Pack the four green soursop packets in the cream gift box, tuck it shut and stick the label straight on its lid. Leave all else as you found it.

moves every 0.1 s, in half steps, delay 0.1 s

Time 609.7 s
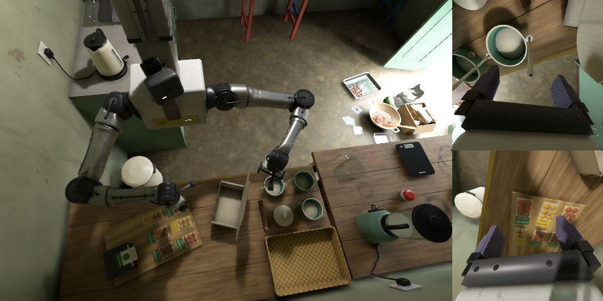C568 R457758289508600500570494429094e372716291 L567760322500600494409503541094e602714399

hold
B499500503
B495500511
B490500523
B485500535
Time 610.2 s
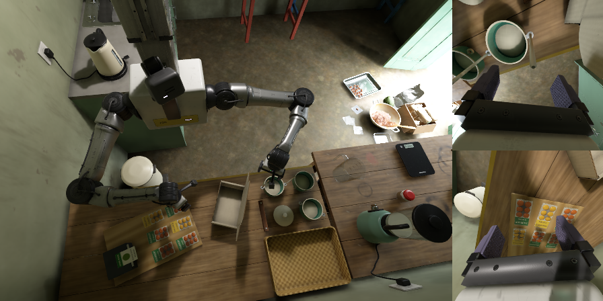C568 R459757289508600500572494431094e373716291 L569760326500600494408503539094e602714402

B480501545
B476501554
B473502562
B470505569
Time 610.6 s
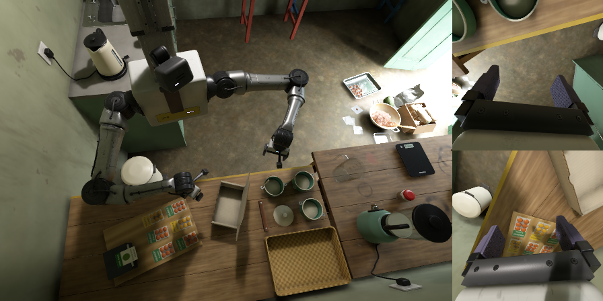C568 R474757302508600501581495442094e387716290 L577760353501600494403503525094e599714430

B468507573
B466508576
B466510577
B468512577
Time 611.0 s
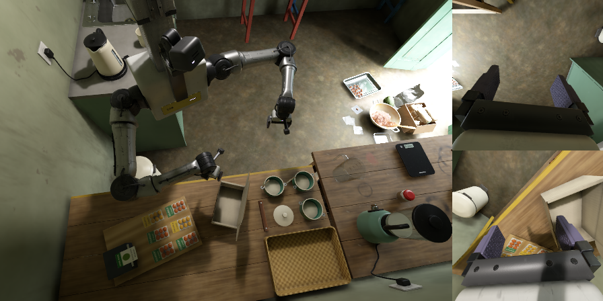C568 R496757325507600503592495462094e413716294 L585760399503600494400503503094e589714477

B470514574
B472515571
B475515565
B479514558
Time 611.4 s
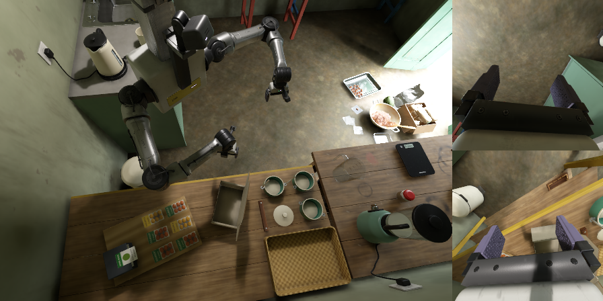C568 R513757350506600504598495481094e441716304 L586760439504600495401503483094e571714522

B483512549
B487510540
B491508529
B495505518
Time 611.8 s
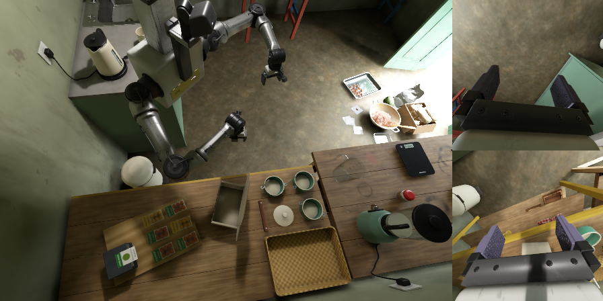C568 R525758373506600505600495497094e460716315 L581760473504600496406503467094e555713550

B498502507
hold
hold
hold
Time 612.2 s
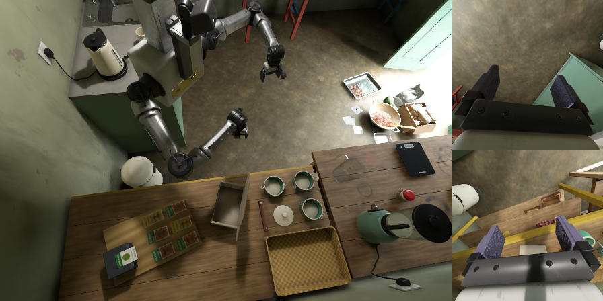C568 R526757375506600505600495499094e464716317 L581760477504600496406503465094e551714556

hold
R477498460490476505497
R454496417481452509494
R442496398479442514500
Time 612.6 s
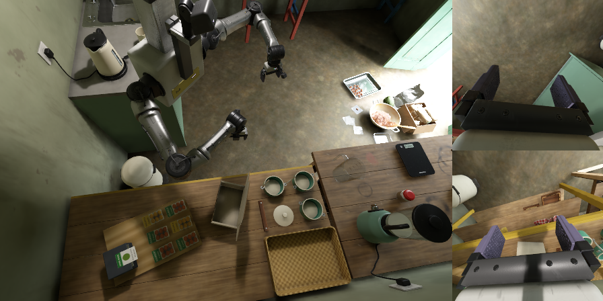C568 R523757370503600501599497512094e462715316 L581760477505600496406503465094e551714556

R442500401481442518491
R442502403482444519500e435472470
R438504405485446522500
R435506405488446525492
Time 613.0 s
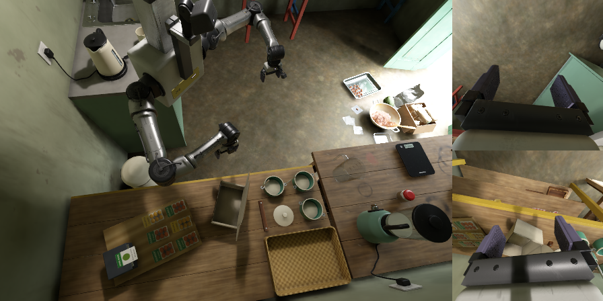C568 R510757348493599486585513551085e448710309 L581760477504600496406503465094e551714556

R432508408493448526494
R431510412496450529500
R430512414498450528497
R428516415503450530500e433492490
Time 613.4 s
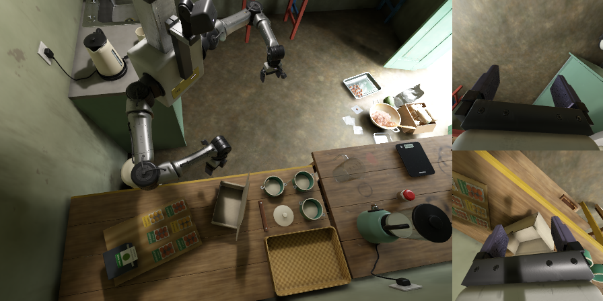C568 R496759328481595477555530578076e433707304 L581760477504600496406503465094e551714556

R424518417506452532500e436490493
R424522420508454532500e439494496
R423524424511454532500e439500498
R422526428514454532500e438500500
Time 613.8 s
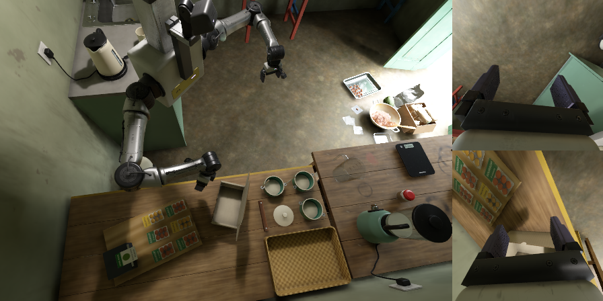C568 R479764310468591472516534593076e418706303 L581760477504600496406503465094e551714556

R421530430517456532497
R418534433520458532497
R418536436524460530497
R418540438527460530500
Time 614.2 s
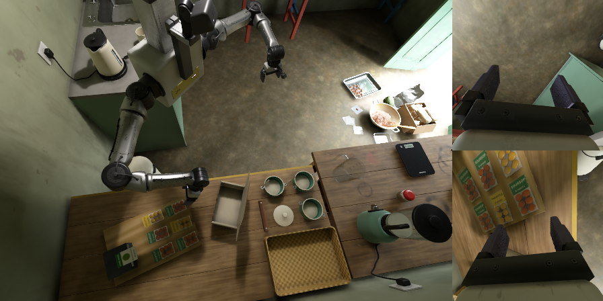C568 R461771295456586472478520596076e405707303 L581760477504600496406503465094e551714556

R423540445527462527500
R452526467516476518500
hold
hold
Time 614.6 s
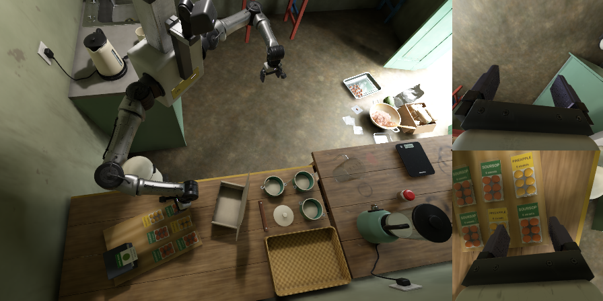C568 R448777285448582475456500590073e397709304 L581760477504600496406503465094e551714556

R501498501
hold
hold
hold
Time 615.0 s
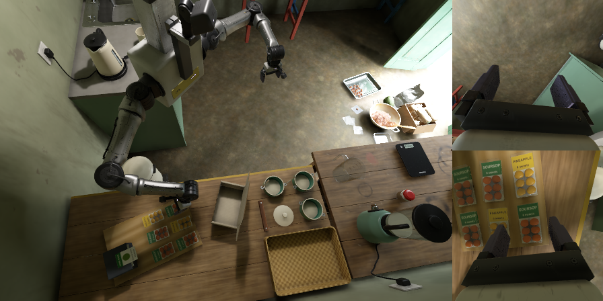C568 R448777285448582475456500590073e397709304 L581760477504600496406503465094e551714556

hold
R488528495
R474556487500502500500e496512502
R470562489500504500500e496512502
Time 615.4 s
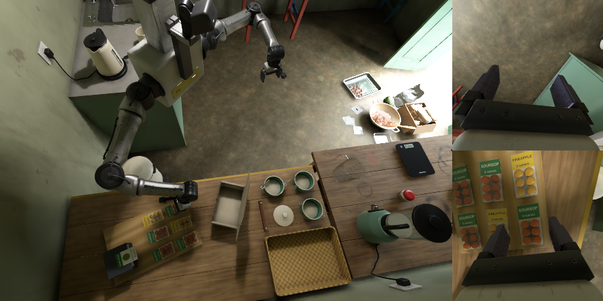C568 R448779285448582475456500590073e397709304 L581760477504600496406503465094e551714556

R478552491500502500497
R487540493
R494530497
R497516500
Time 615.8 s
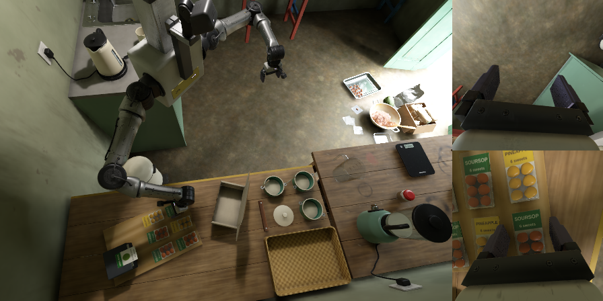C568 R442791283448582476458500591073e397712305 L581760477504600496406503465094e551714556

R499506499500500500497
hold
R500500500501500499497
hold
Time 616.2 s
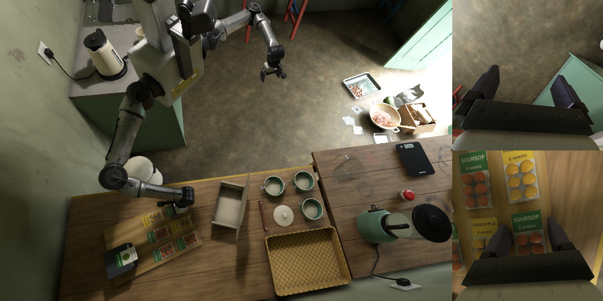C568 R442793282448582476458500591064e397713304 L581760477504600496406503465094e551714556

R500500500500500500497
hold
R500500500500500500497
hold
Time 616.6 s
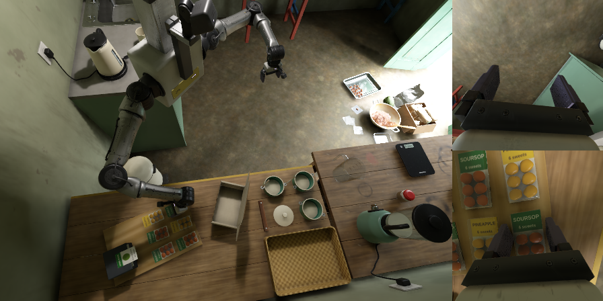C568 R442793282448582476458500591058e397713305 L581760477504600496406503465094e551714556

R500500500500500500497
hold
R500500500500500500497
R500492500
R504454501
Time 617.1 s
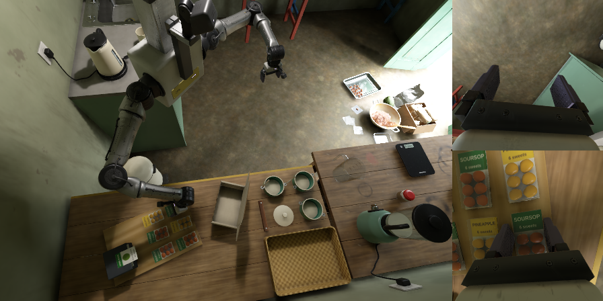C568 R442793282448582476458500591055e397713305 L581760477504600496406503465094e551714556

R514416499500498500500
R537418498501488499500
R561442502503476497500
R584462503503468497500e550480489
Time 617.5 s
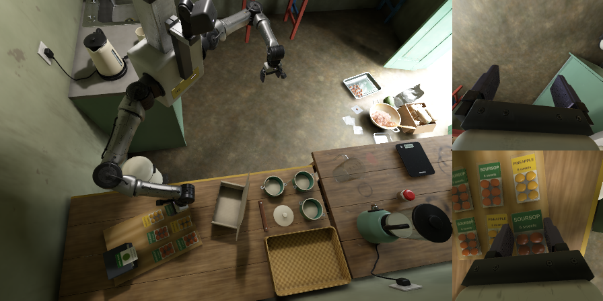C568 R444781282449582475456500590055e395709305 L581760477504600496406503465094e551714556

R595472503503464497500
R599476501503462497500
R602476501501462496500
R601478503500462497500
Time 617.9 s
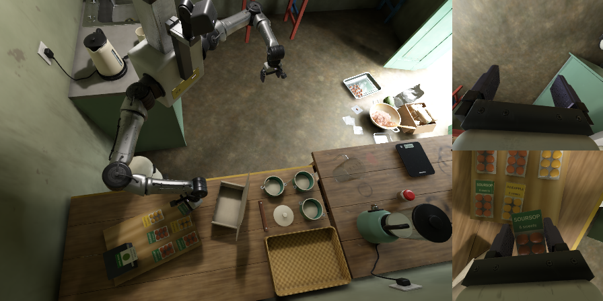C568 R465773283460584464433499574055e407706303 L581760477504600496406503465094e551714556

R601478503500462500500
R599482501497462500500
R598488503497462500500
R594496504497462500500e568492508
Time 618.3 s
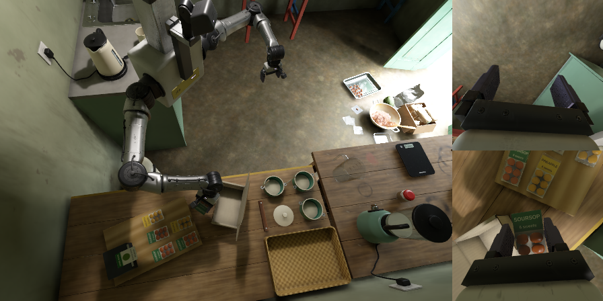C568 R487768284472584454414500552055e422704303 L581760477504600496406503465094e551714556

R591502505496464502500
R581510504496468502500
R567518504496474502500
R537512501497484500500
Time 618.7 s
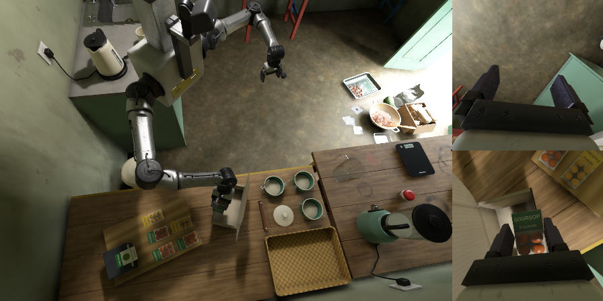C568 R507768284484583446404500527055e437704305 L581760477504600496406503465094e551714556

R511504500
hold
hold
hold
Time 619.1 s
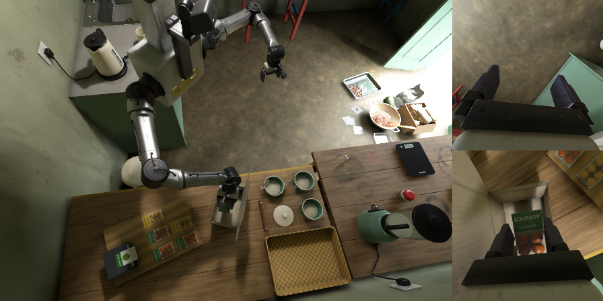C568 R512770285488582444402500520055e441705306 L581760477504600496406503465094e551714556

R513528498
R524556495
R518570498
R507568501
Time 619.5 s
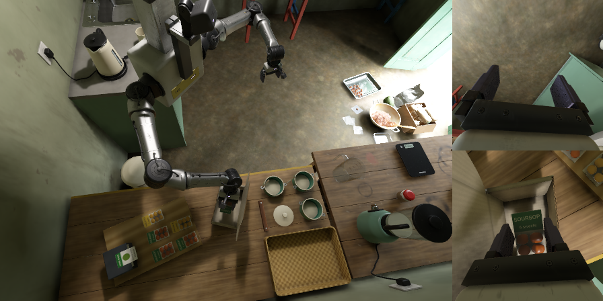C568 R515776284488582444402500520055e444709307 L581760477504600496406503465094e551714556

R497568500
R499562499e512528508
R500546500e510520507
R501528501500500500512e509514505
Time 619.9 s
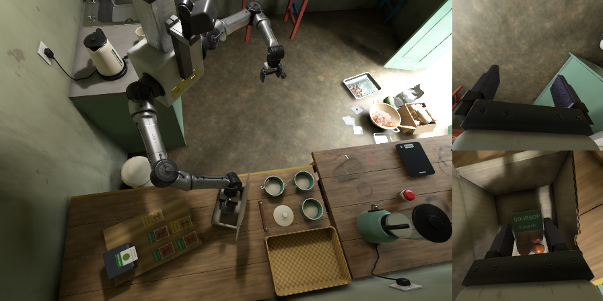C568 R515791284488582444402500520055e448716309 L581760477504600496406503465094e551714556

R500514500
hold
hold
hold
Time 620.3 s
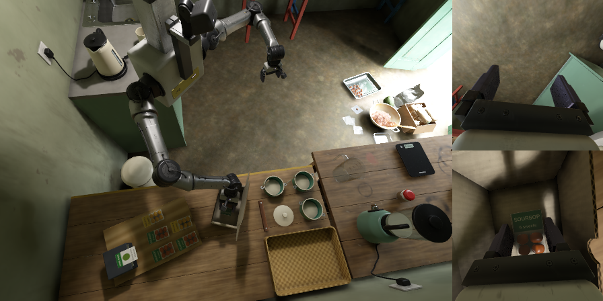C568 R515795284488582444402500520062e449718310 L581760477504600496406503465094e551714556

hold
hold
R500500500
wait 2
R500458500
R500414500500500500504
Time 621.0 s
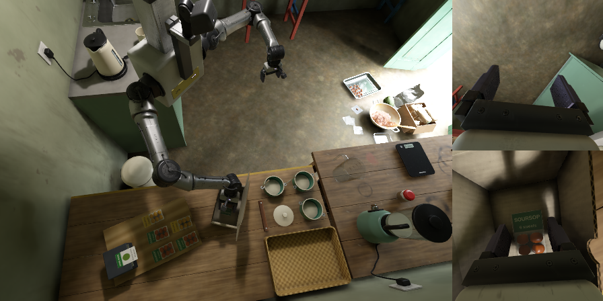C568 R515794284488582444402499520067e449718310 L581760477504600496406503465094e551714556

R501394499
R496402496500502500507
R477430487501510499500e474458490 Le500500500
R456462474503520500500
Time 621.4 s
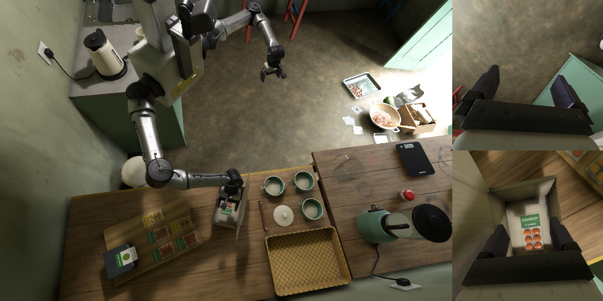C568 R515774284488582444402500521074e444708307 L581760477504600496406503465094e551714556

R439482463503528500500
R432494459503532500500
R432504456503534500500
R436506455503536500500
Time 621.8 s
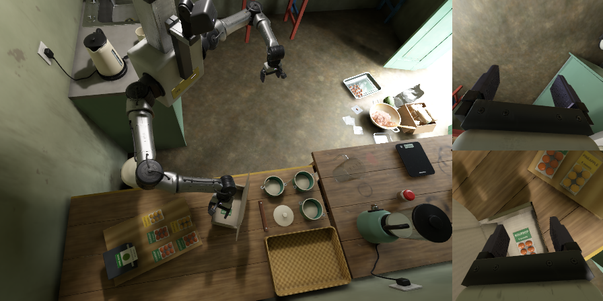C568 R501769275477583450409500542074e436705305 L581760477504600496406503465094e551714556

R444506454501536501500
R450506454499534501500
R451508455499534501500
R451508455499534501500e499506499
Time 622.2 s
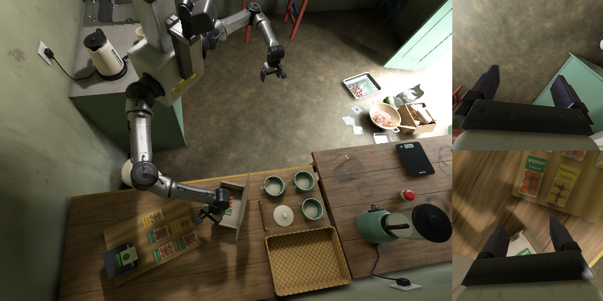C568 R489771265464583458423499564074e431707304 L581760477504600496406503465094e551714556

R451512455497536503500e501506501
R451514455496534504500e507510501
R453516460496534504500
R452516461496532504500
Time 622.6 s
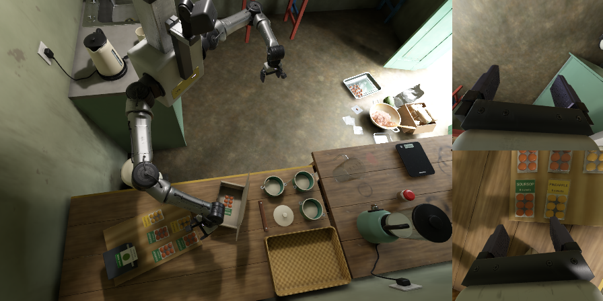C568 R478773255452582468443499582074e431709304 L581760477504600496406503465094e551714556

R446516456497522503500
R443514450499512501500
R460508466
R487502488
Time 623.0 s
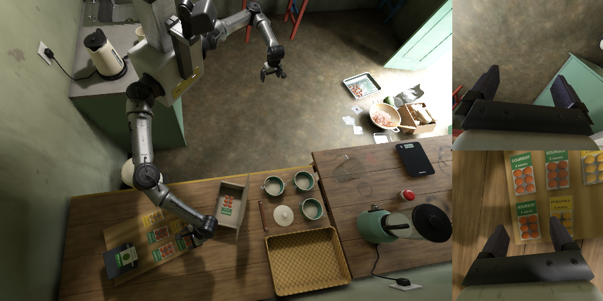C568 R467777246446580475456499590074e430713304 L581760477504600496406503465094e551714556

hold
hold
hold
hold
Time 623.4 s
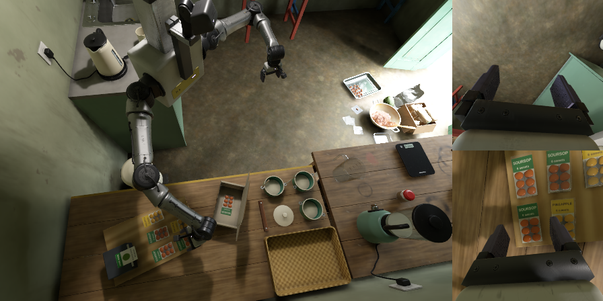C568 R467777245446580474456500590074e430713304 L581760477504600496406503465094e551714556

R488530495
R475558488
R473564488
R481552491500500500497
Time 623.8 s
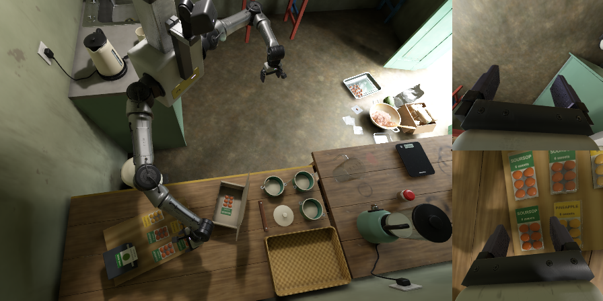C568 R463785244446580474456499590074e430716305 L581760477504600496406503465094e551714556

R490540493
R496530496
R496516499
R497508500500500500497
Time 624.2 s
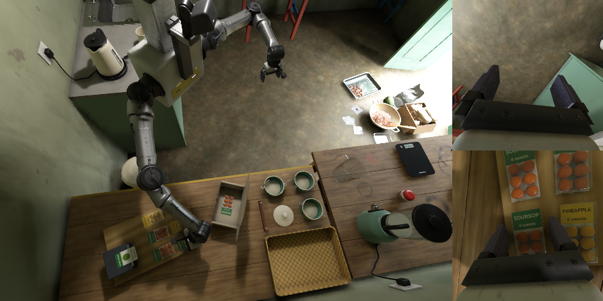C568 R461792242446580474456499590071e432722306 L581760477504600496406503465094e551714556

hold
R501500499499500499497
hold
R500498500500500500497
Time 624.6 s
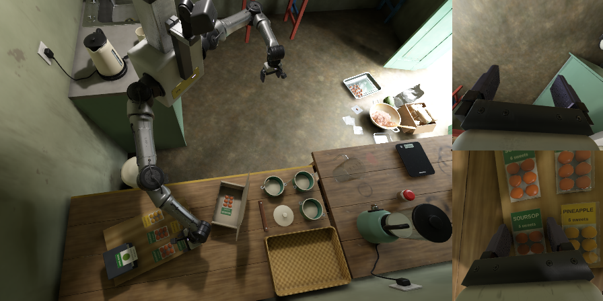C568 R461793242446580474456500590065e431723306 L581760477504600496406503465094e551714556

hold
R500500500500500500497
hold
R500500500500500500497
